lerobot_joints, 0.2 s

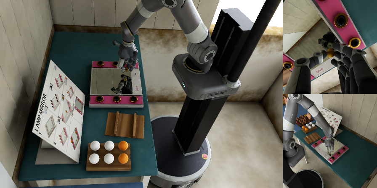R joints -10 33 -52 132 38 41 56, 376 -229 928, 1 -1 -100, -82 -58 0, 22, tips 0 -21 174, 30 16 176, 0 24 178, -30 16 176. Torso joints 813. Base. Camera 745 837 1923, -29 -62 -73, -94 31 11
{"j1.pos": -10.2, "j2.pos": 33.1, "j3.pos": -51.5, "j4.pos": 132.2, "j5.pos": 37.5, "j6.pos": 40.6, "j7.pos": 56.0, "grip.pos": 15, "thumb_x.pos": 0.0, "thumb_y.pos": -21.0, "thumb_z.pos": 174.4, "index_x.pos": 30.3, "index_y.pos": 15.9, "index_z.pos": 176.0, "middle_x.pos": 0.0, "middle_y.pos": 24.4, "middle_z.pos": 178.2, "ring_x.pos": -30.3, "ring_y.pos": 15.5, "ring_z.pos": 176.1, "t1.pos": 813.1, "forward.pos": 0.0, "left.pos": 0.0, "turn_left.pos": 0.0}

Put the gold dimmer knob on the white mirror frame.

{"j1.pos": -11.6, "j2.pos": 28.5, "j3.pos": -53.7, "j4.pos": 139.7, "j5.pos": 37.8, "j6.pos": 36.3, "j7.pos": 54.5, "grip.pos": 5, "thumb_x.pos": 0.0, "thumb_y.pos": -15.0, "thumb_z.pos": 171.8, "index_x.pos": 30.3, "index_y.pos": 15.8, "index_z.pos": 176.1, "middle_x.pos": 0.0, "middle_y.pos": 13.4, "middle_z.pos": 174.9, "ring_x.pos": -30.3, "ring_y.pos": 15.7, "ring_z.pos": 176.1, "t1.pos": 813.1, "forward.pos": 0.0, "left.pos": 0.0, "turn_left.pos": 0.0}
